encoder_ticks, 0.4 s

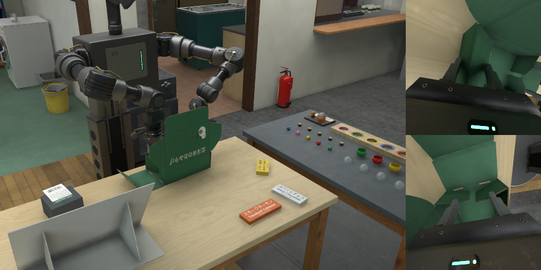R joints 92 12 -115 106 -66 -4 98, 454 -95 89, 0 0 -100, -100 10 0, 69. L joints 84 33 -120 118 -31 -35 -24, 486 124 66, 38 -36 -85, -8 -93 36, 54. Torso joints 784. Base. Camera 1660 -911 916, -66 60 -44, 67 74 0
3098,2181,740,3250,1302,1999,3164,69,3005,2426,678,3386,1700,1645,1774,54,784,0,0,2048

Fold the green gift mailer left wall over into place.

3089,2179,735,3239,1306,1997,3157,70,3037,2287,637,3347,1515,1604,1943,40,783,0,0,2048
